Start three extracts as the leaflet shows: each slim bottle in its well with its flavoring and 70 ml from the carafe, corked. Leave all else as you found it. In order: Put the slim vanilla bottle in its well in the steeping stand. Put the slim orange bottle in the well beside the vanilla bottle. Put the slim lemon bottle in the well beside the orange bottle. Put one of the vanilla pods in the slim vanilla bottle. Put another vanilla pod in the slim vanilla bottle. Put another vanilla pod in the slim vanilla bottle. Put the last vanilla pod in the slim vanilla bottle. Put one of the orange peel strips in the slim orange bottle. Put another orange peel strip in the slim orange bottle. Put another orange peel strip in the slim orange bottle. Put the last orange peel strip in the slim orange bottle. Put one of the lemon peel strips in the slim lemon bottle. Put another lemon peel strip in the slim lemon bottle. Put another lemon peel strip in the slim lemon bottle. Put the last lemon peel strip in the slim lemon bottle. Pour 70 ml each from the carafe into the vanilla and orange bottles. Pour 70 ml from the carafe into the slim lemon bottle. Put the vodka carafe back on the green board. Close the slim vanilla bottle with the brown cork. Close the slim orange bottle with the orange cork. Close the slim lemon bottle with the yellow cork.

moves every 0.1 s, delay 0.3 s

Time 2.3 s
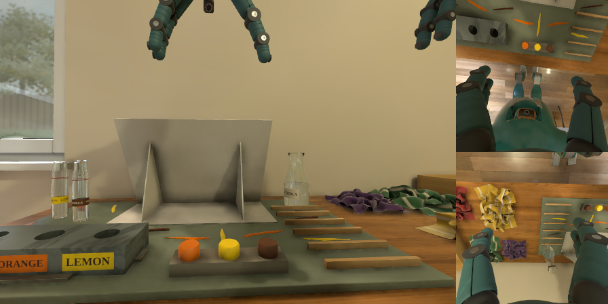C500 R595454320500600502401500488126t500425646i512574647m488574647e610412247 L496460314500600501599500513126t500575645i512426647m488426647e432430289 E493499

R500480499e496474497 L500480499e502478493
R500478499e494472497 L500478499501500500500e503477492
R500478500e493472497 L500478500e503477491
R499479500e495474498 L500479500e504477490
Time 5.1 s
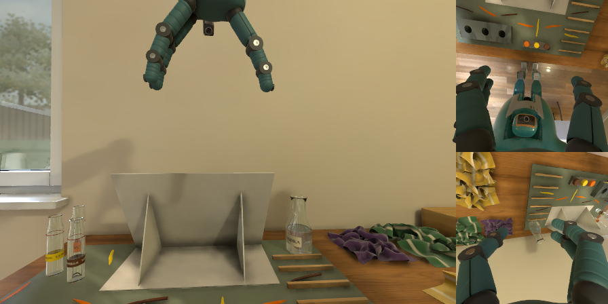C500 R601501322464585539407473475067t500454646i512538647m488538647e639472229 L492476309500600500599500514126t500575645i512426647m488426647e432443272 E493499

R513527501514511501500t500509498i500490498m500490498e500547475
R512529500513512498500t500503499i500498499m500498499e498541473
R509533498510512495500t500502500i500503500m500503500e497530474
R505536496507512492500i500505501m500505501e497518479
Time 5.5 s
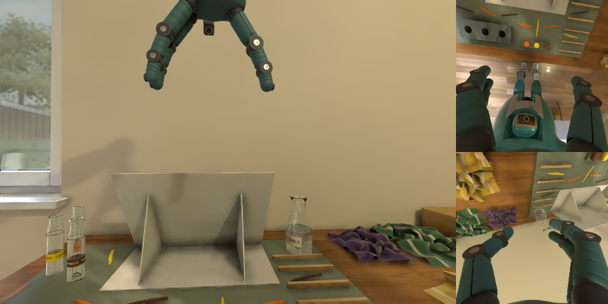C500 R606512323467572561406473481055t500461646i512533646m488533646e641495219 L492476309500600500599500514126t500575645i512426647m488426647e432443272 E493499

R499534496502509489500
R494534496497506487500
R489530497492502487500
R487523498489499487500
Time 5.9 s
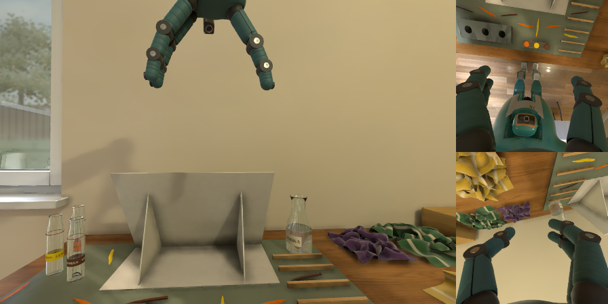C500 R609527322485568572401485494055t500463645i512535647m488535647e640504211 L492475309500600500599500514126t500575645i512426647m488426647e432443272 E493499

R487516500488495488500
R489511502487493489500
R491507503487492491500
R493504504486491492500
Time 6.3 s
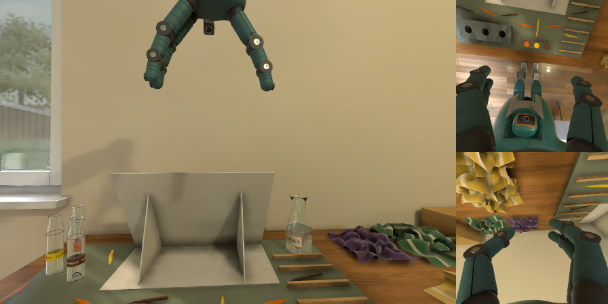C500 R604538321499579561400504493055t500463645i512535647m488535647e641497220 L492476309500600500599500514126t500575645i512426647m488426647e432443272 E493499

R496501505485491493500
R498497505485491494500
R500495505485492496500
R502493505484492497500
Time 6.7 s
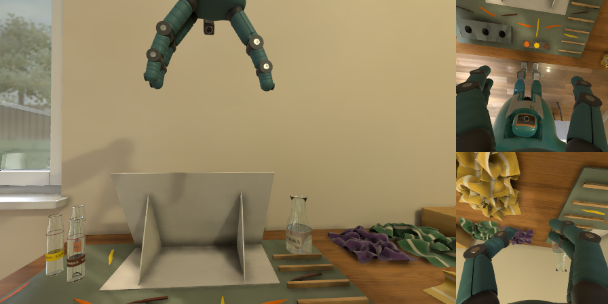C500 R601540322504591541404515477055t500463645i512535647m488535647e639487233 L492476309500600500599500514126t500575645i512426647m488426647e432443272 E493499

R505491504483492499500
R506490503483492500500e489501526
R507490502485494501500e490499522
R508490501487495502500
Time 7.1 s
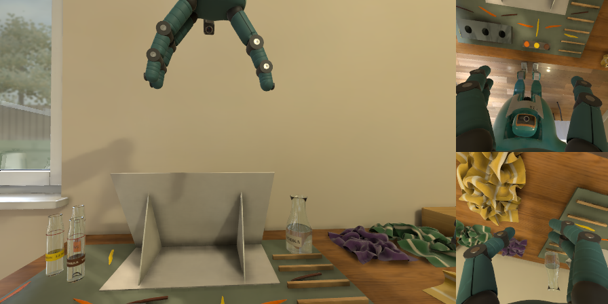C500 R602537323504598522407512464055t500463645i512535647m488535647e635488245 L492476309500600500599500514126t500575645i512426647m488426647e432443272 E493499

R506493500491497502500
R503495500495498501500
R501498500497499500500
R501499500499500500500
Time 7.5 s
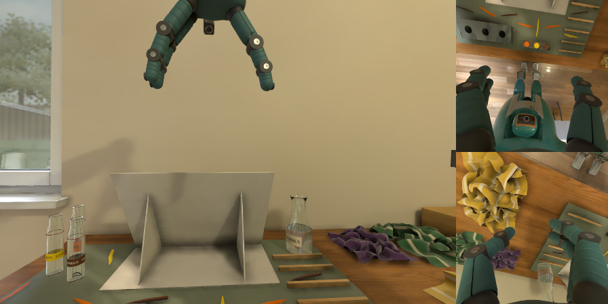C500 R605534324500600503410501456055t500463645i512535647m488535647e631488253 L492476309500600500599500514126t500575645i512426647m488426647e432443272 E493499

hold
hold
R499500496500502500500
R498500491500504500500
